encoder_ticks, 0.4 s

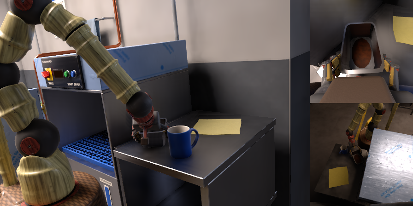R joints 45 -18 45 120 70 52 -137, 430 -105 930, 59 45 -67, 60 -80 -1, 102. Torso joints 118. Camera -254 -806 1298, 70 68 -23, 67 -73 -12
2554,1841,2562,3416,2844,2636,495,102,118

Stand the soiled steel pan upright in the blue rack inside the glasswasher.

2637,1807,2492,3434,2727,2725,560,88,118
